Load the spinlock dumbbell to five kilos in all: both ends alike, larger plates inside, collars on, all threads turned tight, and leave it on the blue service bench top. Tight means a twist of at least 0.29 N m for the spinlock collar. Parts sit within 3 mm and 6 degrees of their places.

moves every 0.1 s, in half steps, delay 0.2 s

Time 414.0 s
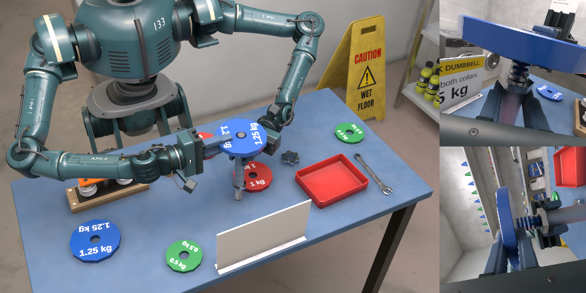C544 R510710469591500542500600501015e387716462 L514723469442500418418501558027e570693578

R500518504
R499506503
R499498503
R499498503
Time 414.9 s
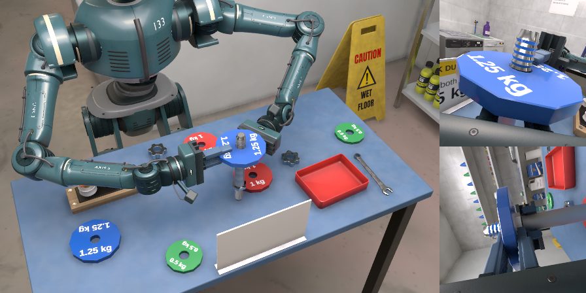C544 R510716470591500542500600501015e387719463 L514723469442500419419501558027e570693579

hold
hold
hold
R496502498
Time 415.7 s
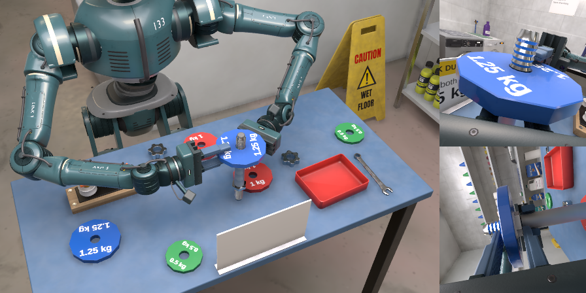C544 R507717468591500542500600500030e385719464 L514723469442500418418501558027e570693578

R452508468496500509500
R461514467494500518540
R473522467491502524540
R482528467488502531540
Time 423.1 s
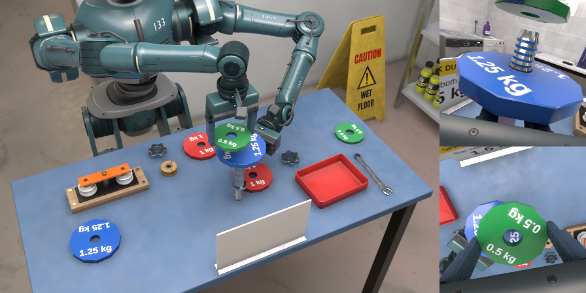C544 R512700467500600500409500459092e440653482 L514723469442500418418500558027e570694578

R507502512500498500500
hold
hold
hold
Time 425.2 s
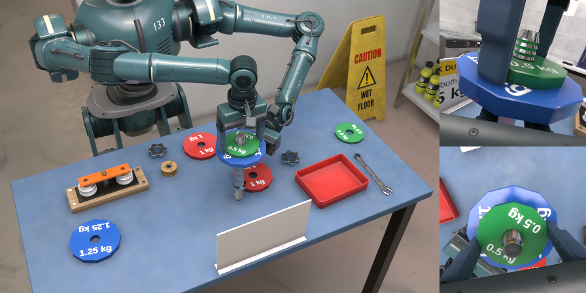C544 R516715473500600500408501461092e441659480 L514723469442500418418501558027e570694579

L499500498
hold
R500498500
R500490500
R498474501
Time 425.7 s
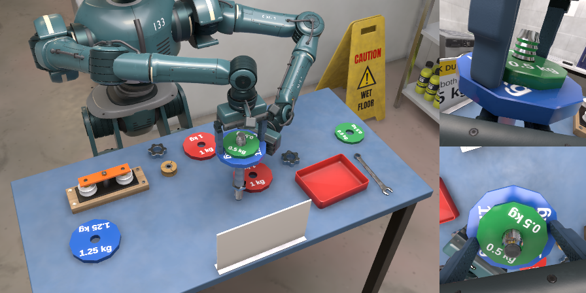C544 R516715473501600501408501461104e441659480 L514723469442500418418500558027e570693579

R493460504
R483454510500498500500
R467456523500496500500
R446470535500496500470e446452477
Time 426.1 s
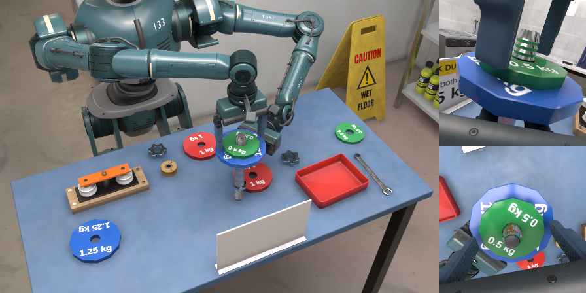C544 R516710474500600500408501460104e441656481 L514723469442500418418500558027e570693578

R430488547500494500500
R421510555500494500500
R421530558501492502500
R421548555501492502500
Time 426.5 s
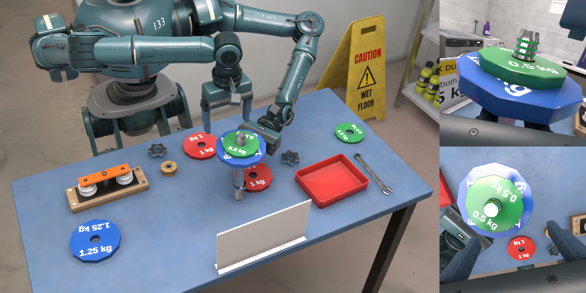C544 R505704481501600500410501457092e430647477 L514723469442500419419500558027e570693578

R425562553501492502500
R428572551503492501500
R430574550503492501500
R430576550500492500500
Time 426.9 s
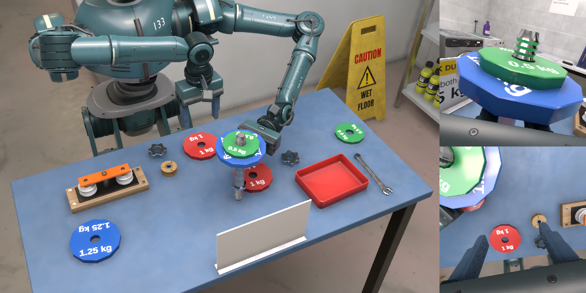C544 R487715494500600500412500452074e416645470 L514723469442501419419500558027e570693578

R430574550500492500500
R430574550501494502500e497506495
R431574549501494502500
R435574547500492500500
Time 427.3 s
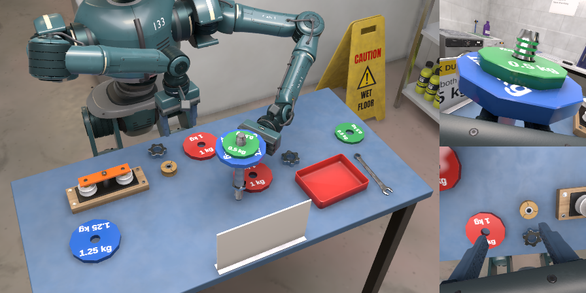C544 R472731505500600500415500447074e414647467 L514723469442500419419500558027e570693578

R440574544502492499500
R454570535502494499500
R468564524
R481552514500498500500
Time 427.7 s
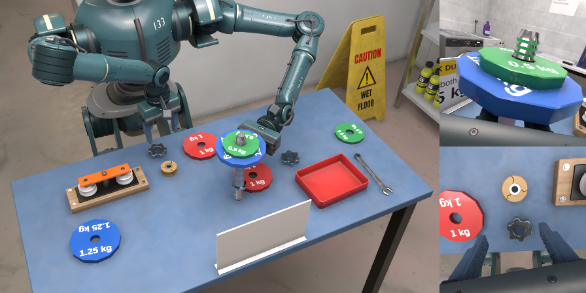C544 R458747515500600500418501443074e418651467 L514723469442501419419500558027e570693578

R490538506
R497524502
R500512500
Re505496504
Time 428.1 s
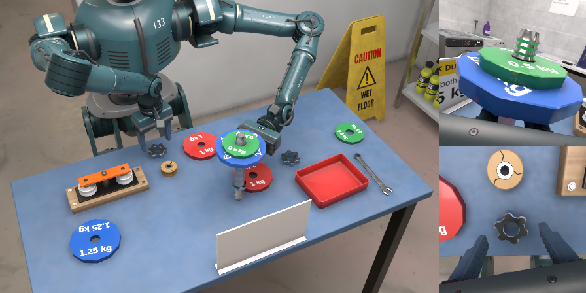C544 R454757518501600500419501442074e423657467 L514723469442501418418500558027e570693578

hold
hold
hold
R501506502
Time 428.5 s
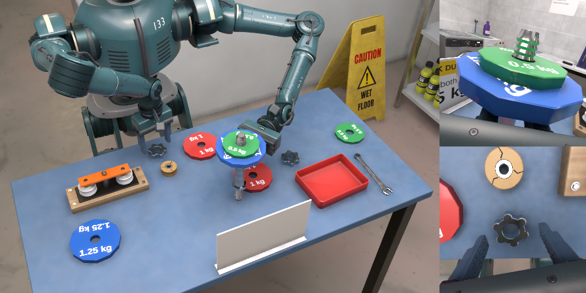C544 R455758518501600500419501442074e423657467 L514723469442500418418500558027e570693578

R502514503
R501524506500502500500
R501532506
R500532504
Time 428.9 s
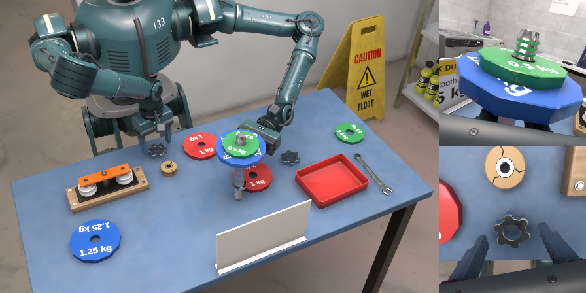C544 R455761518500600500418501442074e425659467 L514723469442500418418500558027e570693578

R500524500
R500512500
R500504500500500500460
R500502500500500500460
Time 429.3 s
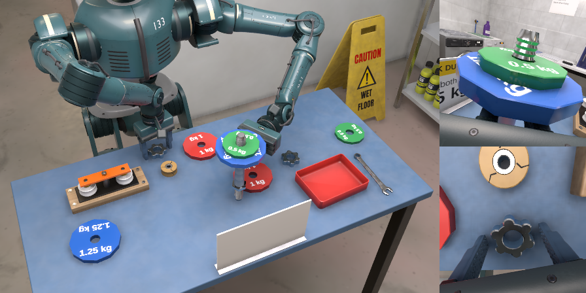C544 R455766519500600500418500443074e428663467 L514723469442501418418500558027e570693578

R500502500500500500460
R501502502502500499467
hold
hold
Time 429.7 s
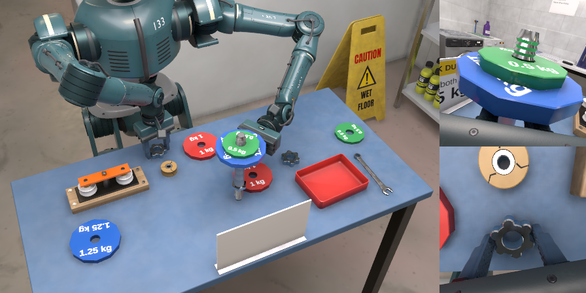C544 R455766519500600500418500443052e427663467 L514723469442501418418500558027e570693578

R500500500500500500500
R500494500
R500482500
R502464499500496500500
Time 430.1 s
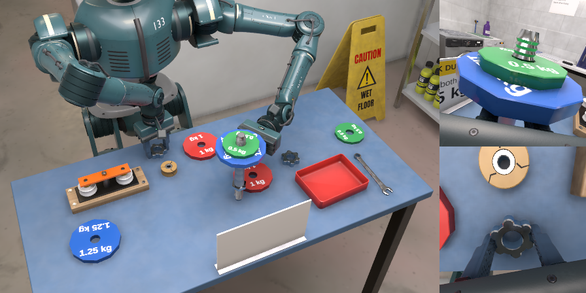C544 R455765519500600500418500443052e427663467 L514723469442500418418500558027e570693578

R507450496500488500500e483456506
R514440489500472500500
R522436482500456500500
R532438476498438501500
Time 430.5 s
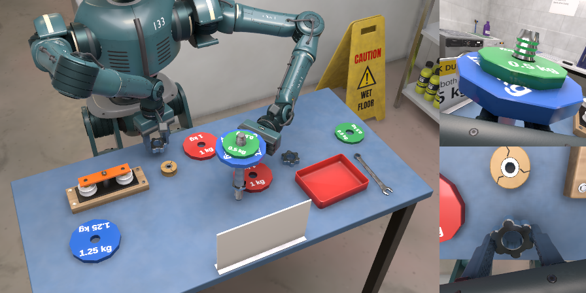C544 R456756518500600500425501434052e423655468 L514723469442500418418500558027e570693578

R539442472498424501500
R544442468498418501500
R543444467500416500500
R543444467500414500500
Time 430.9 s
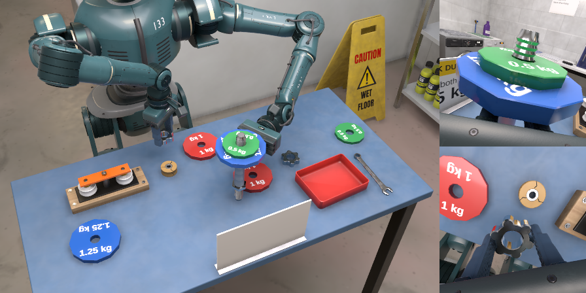C544 R463744513500600500460500408052e418650468 L514723469442500418418500558027e570693578

R544446468498412501500
R544446468498412501500
R544444468498414501500
R543444467498414501500
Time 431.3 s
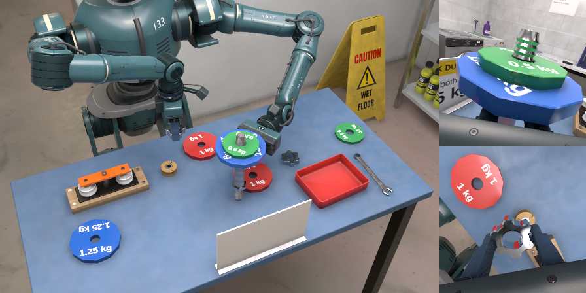C544 R472732506500600500523500403052e415651466 L514723469442501418418500558027e570693578

R544444468498414501500
R546444467500414500500
R543444467501414502500
R543446467498412501500
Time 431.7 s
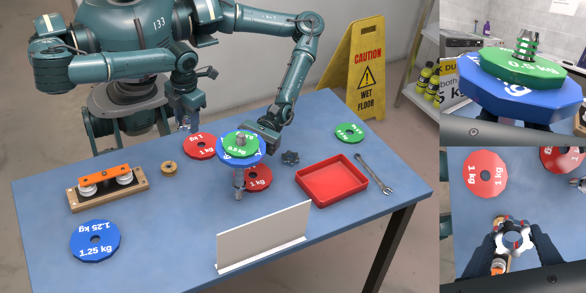C544 R483719498500600500581500441052e416653465 L514723469442500418418500558027e570693578

R544446468498412501500
R546446467498414501500
R546448467500414500500
R546458465500414500500
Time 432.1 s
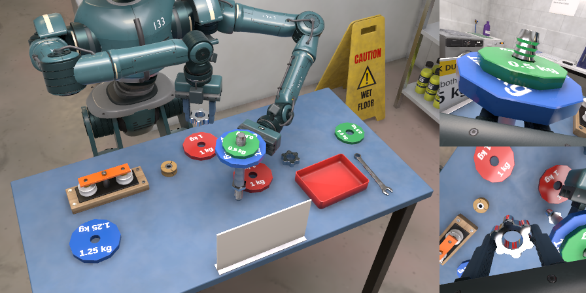C544 R492707491500600500600500502052e422655467 L514723469442500418418500558027e570693578

R550468463498414501500
R555480459498414501500
R558490457500414500500
R558498457500418500500
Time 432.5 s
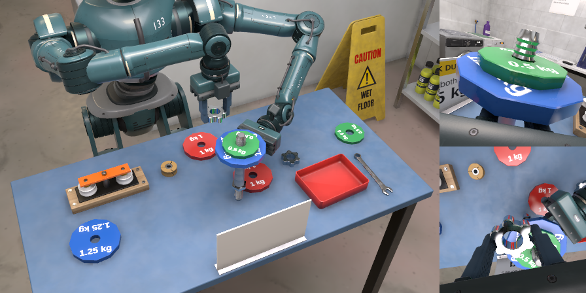C544 R503700482500600501579500561052e430657471 L514723469442501418418500558027e570693578

R551504462498426501500
R541506471497442499500
R529506478499460498500
R516506488499478498500
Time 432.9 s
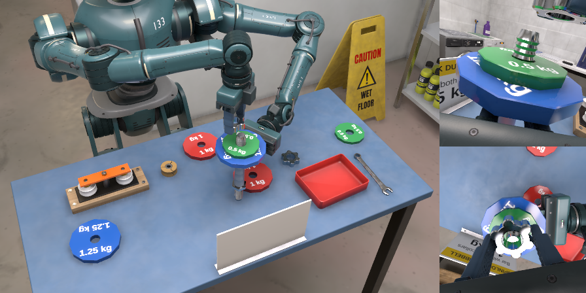C544 R514701474500600501538499593052e441660479 L514723469442500418418500558027e570693578

R507504496
hold
R500500500500500500500
hold
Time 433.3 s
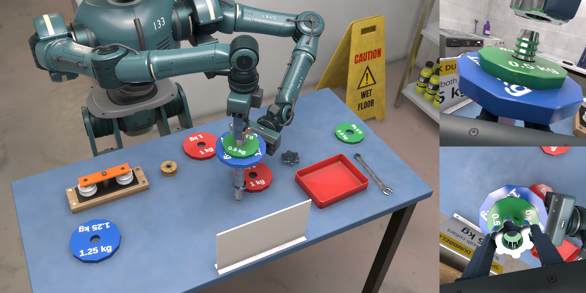C544 R516702473500600500528500596052e443661481 L514723469442500418418500558027e570693578

hold
R500502500
R502506499
R503512498
R503516498
R502514499
